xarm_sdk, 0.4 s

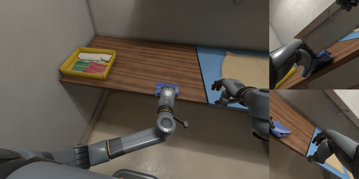R 514 -279 118, 25 0 -97, 97 0 25, 50, tips 17 13 124, 27 80 125, 6 80 125, -13 40 67. L 549 -79 45, 77 -1 -64, -64 -3 -77, 0, tips 17 -35 125, 24 -51 125, 6 -51 126, -14 -43 56. Base. Head 11 50. Camera 125 15 547, 62 13 -77, 20 -98 0
right.set_servo_cartesian([514.2, -279.1, 118.2, 165.6, -0.1, 90.1])
right.set_gripper_position(447)
right.move_thumb(16.6, 13.3, 123.8)
right.move_index(26.6, 80.0, 124.6)
right.move_middle(5.6, 80.4, 124.6)
right.move_ring(-13.1, 40.4, 66.9)
left.set_servo_cartesian([549.4, -79.4, 45.1, -129.7, -1.7, -89.3])
left.set_gripper_position(0)
left.move_thumb(16.7, -35.4, 125.2)
left.move_index(23.8, -51.2, 125.2)
left.move_middle(5.6, -51.2, 125.7)
left.move_ring(-13.6, -42.9, 56.2)
base.move(0.0, 0.0, 0.0)
head.move(11.4, 50.4)

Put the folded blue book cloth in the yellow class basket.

right.set_servo_cartesian([514.2, -278.9, 118.2, 165.6, -0.1, 90.1])
right.set_gripper_position(445)
right.move_thumb(16.5, 13.4, 123.8)
right.move_index(26.4, 79.4, 124.4)
right.move_middle(5.6, 79.7, 124.9)
right.move_ring(-13.1, 40.4, 67.0)
left.set_servo_cartesian([558.6, -77.7, 69.5, -136.0, -1.4, -89.1])
left.move_thumb(19.5, -62.7, 115.2)
left.move_index(22.7, -38.2, 120.1)
left.move_middle(5.6, -39.7, 119.6)
left.move_ring(-13.4, -42.7, 56.2)
